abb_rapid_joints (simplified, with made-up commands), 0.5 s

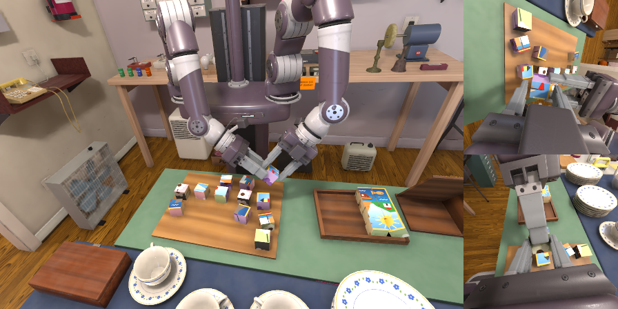R joints -29 17 51 94 114 44 6, 374 145 910, 12 79 -60, 98 0 20, 38. L joints 24 22 26 117 64 43 -86, 375 179 914, 16 -60 -78, -11 -80 59, 51. Torso joints 689. Base. Camera 894 202 1357, -78 -22 -59, -20 98 -9
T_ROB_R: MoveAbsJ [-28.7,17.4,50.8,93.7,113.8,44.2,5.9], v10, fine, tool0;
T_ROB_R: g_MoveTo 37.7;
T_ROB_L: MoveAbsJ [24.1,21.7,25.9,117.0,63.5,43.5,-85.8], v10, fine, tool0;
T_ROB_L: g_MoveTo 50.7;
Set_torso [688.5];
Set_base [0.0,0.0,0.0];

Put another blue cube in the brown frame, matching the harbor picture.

T_ROB_R: g_MoveTo 0.0;
T_ROB_L: MoveAbsJ [24.1,21.5,25.9,117.1,63.4,43.4,-85.7], v10, fine, tool0;
T_ROB_L: g_MoveTo 27.9;
Set_base [0.0,-0.1,0.0];
